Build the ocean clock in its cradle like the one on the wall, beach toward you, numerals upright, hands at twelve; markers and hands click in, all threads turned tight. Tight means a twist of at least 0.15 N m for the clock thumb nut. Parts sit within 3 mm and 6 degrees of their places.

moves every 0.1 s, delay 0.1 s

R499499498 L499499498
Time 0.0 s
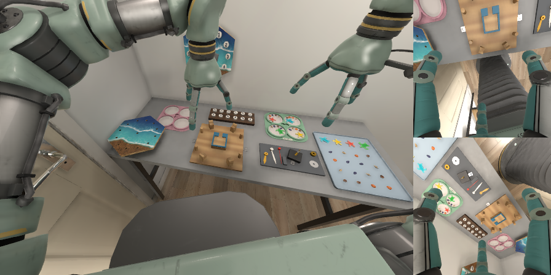C550 R577555328500600500401500486142t500418647i571541647m429541647e620500272 L496566337500600500599500514142t500582647i571459647m429459647e431519311

hold
R501498498
R504498498501501500500
R508498498501502500500
R513498497501504500500
R517499496502505500500e506503489
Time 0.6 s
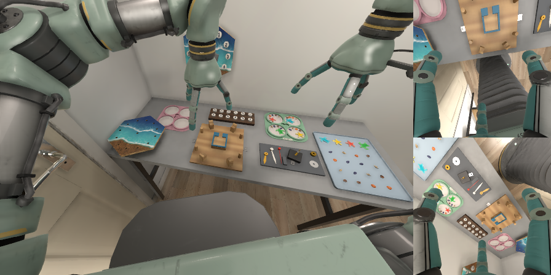C550 R578554328500600501401500487142t500418647i571541647m429541647e620501271 L496566337500600500599500514142t500582647i571459647m429459647e431519311

R521499495502505500500e508503486
R525500493502506500500e509505483
R528501492502507500500e511507482
R531502491502507501500e513510480
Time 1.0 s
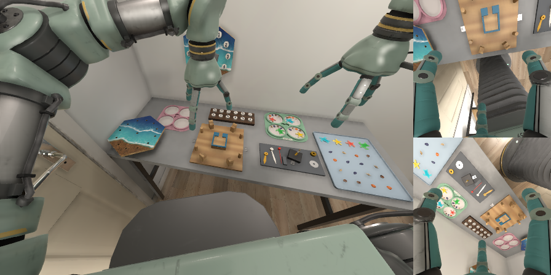C550 R583555327499600502400500491142t500418647i571541647m429541647e623502266 L496566337500600500599500514142t500582647i571459647m429459647e431519311

R533504490502508501500e514513479
R534507489502508502500e515516478
R535510488502508502500e516519478 L499499499
R534513487502508503500e516522478
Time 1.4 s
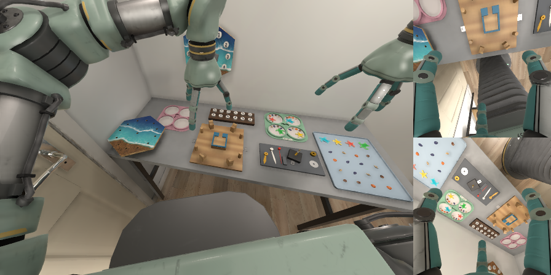C550 R595556324498600505400498501142t500418647i571541647m429541647e628506259 L496566337500600500599500514142t500582647i571459647m429459647e431519311

R533516487501507503500e516525479
R531520487501507504500e515527481
R528523488500506505500e515531484
R525526489500505505500e514533487
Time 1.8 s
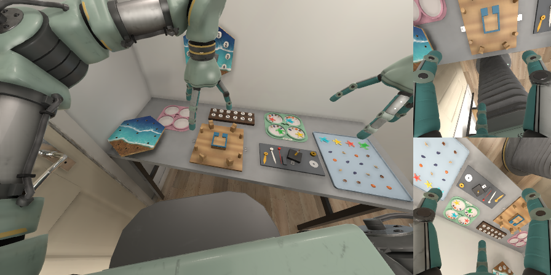C549 R605561321494600507401494509142t500418647i571541647m429541647e633514251 L496566337500600500599500514142t500582647i571459647m429459647e431519311

R521529491499504505500e513534491
R516532493499502505500e512537495
R511533495499501505500e511538499
R506534498499499505500e509538504
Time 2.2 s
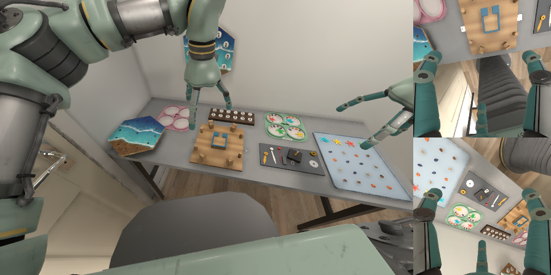C549 R613570318488599507402488514142t500418647i571541647m429541647e637525247 L496566337500600500599500514142t500582647i571459647m429459647e431519311

R502534501499498504500e507537509
R497534504498496504500e506538512
R493532507498495503500e504535517
R489529510498494502500e502532522
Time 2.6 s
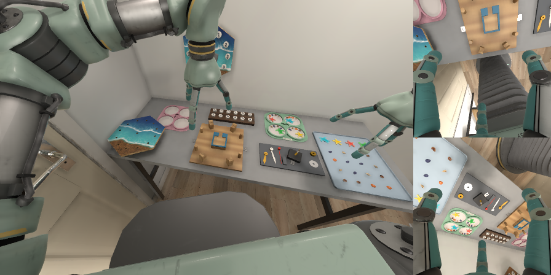C549 R614582318483598505402482512142t500418647i571541647m429541647e640536247 L496566337500600500599500514142t500582647i571459647m429459647e431519311

R487526512499493501500e501528523
R485523513499492500500e499524525
R484520514499492499500e498520526
R483517515499491498500
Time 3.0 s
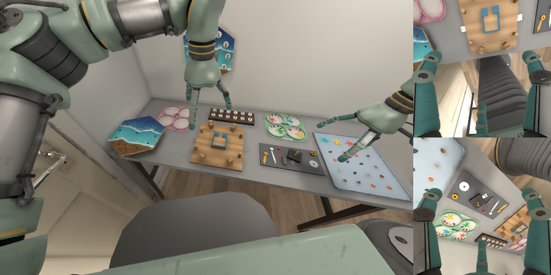C550 R611591322480598502402480506142t500418647i571541647m429541647e640545253 L496566337500600500599500514142t500582647i571459647m429459647e431519311

R483513515500491497500
R484510516500491496500e494510528
R486507515500491495500e493505527 Le502499501
R487504515501491495500e493501526 Le502499500
